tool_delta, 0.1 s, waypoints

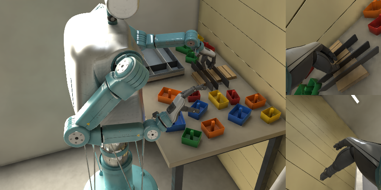R 193 815 983, 94 10 31, 10 -99 3, 96, tips 15 -12 123, 21 106 124, 4 106 125. L 326 1032 1521, 0 100 0, -95 0 -32, 14, tips 15 -33 124, 21 -61 125, 4 -61 125. Base. Camera 1107, -2 62 78, 100 3 0

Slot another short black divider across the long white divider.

R500500500t500500500i500500500m500500500 L500500501500500500501t500500500i500501500m500501500 B500500500
